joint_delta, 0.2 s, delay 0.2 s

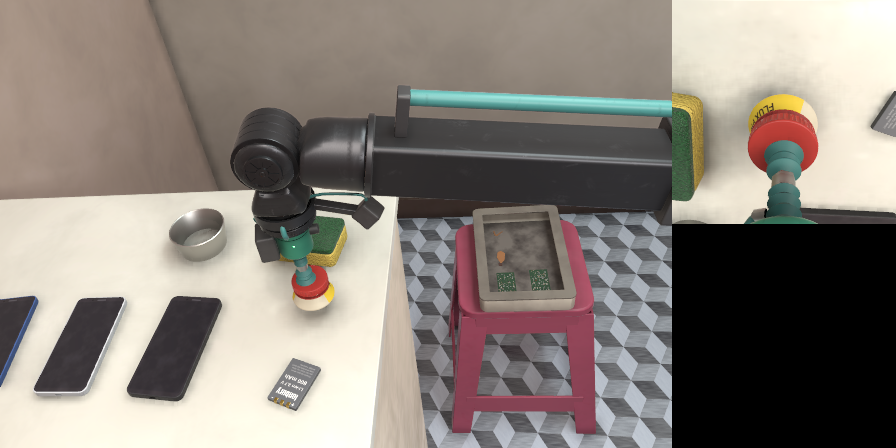R joints -73 99 263 263 0 -99 -11, 334 952 1026, 0 0 -100, -99 10 0, 0. Torso joints 555. Camera -210 936 1583, 75 -5 -66, -20 -97 -16

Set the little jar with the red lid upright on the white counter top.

R500483498498501516500500
